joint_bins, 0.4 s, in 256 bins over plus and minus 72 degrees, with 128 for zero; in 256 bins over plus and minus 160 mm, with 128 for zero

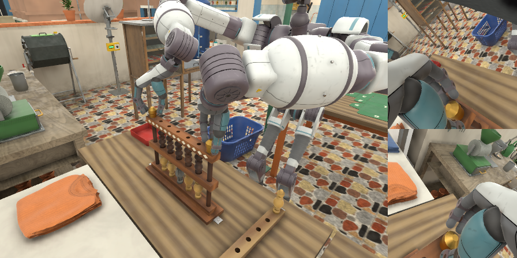R joints 144 36 -120 99 78 -93 123, 789 -230 282, 0 1 -100, 43 -90 -1, 40, tips 21 28 153, 33 88 154, 9 89 155. L joints 122 25 -91 59 130 -92 -91, 820 74 285, 1 -1 -100, 60 80 -1, 40, tips 22 -28 153, 33 -89 154, 9 -88 155. Torso joints 435. Base. Camera 1247 396 623, -65 -59 -49, -67 74 0

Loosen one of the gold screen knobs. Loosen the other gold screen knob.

123 119 130 112 146 111 159 50 129 135 128 128 122 128 128 120 127 127 116 128 113 121 102 90 50 128 121 127 128 136 128 128 136 128 129 128 128 128
